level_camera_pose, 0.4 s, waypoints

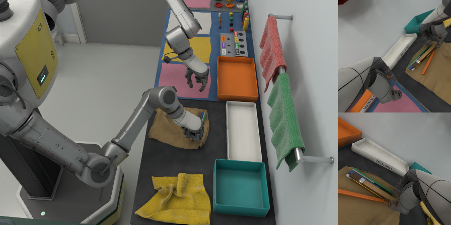R 89 1006 719, 2 100 -1, 94 -2 -34, 8, tips 16 34 134, 16 68 135, 7 47 80, -11 43 71. L 112 958 944, 0 100 -1, -87 0 48, 16, tips 15 -28 134, 16 -74 136, 7 -47 80, -11 -43 71. Base. Camera 1036, 0 77 64, 100 0 0
R522751430502600499594498466008t500500500i500500500m500500500r500500500 L528740486500600499413500548016t500500500i500500500m500500500r500500500 B500500500

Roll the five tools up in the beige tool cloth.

R522750430502600499594498466012t500497500i500503500r500500499
